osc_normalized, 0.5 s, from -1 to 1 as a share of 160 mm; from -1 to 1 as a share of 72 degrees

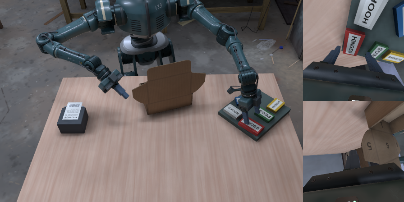R 496 -187 957, 60 57 -57, -68 73 1, 0. L 688 357 865, 26 16 -95, -55 84 -1, 77. Base. Camera 1453 -206 1896, -69 10 -72, 20 98 -6

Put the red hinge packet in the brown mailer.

[0.000, 0.000, 0.000, 0.000, 0.000, 0.000, 1.00, -0.003, 0.000, -0.003, 0.000, 0.000, 0.000, -0.41, 0.045, 0.007, -0.007]
